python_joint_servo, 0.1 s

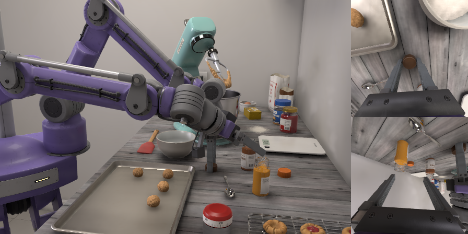R joints -41 64 94 45 54 -66, 527 495 130, 1 82 -58, -100 1 0, 80. L joints 41 29 129 4 86 -1, 367 509 15, 0 0 -100, -64 77 0, 38. Torso joints 320. Camera 1082 -109 421, -80 54 -26, 56 83 0
right.servo_j([-0.719, 1.114, 1.636, 0.787, 0.946, -1.154])
right.gripper.move(0.080)
left.servo_j([0.708, 0.499, 2.248, 0.062, 1.499, -0.021])
left.gripper.move(0.038)
torso.move(0.320)

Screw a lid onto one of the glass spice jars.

left.servo_j([0.708, 0.494, 2.239, 0.062, 1.499, -0.017])
left.gripper.move(0.000)
